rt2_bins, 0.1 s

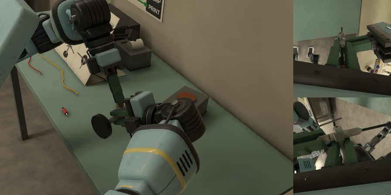R 511 -49 260, -42 77 -48, 23 -42 -88, 12. L 521 -23 296, 23 -41 -88, -2 -91 42, 12. Base. Camera 326 -667 779, 31 75 -58, 94 -33 8

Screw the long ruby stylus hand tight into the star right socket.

0 128 128 128 128 128 128 255 128 127 128 140 112 89 234 128 128 128
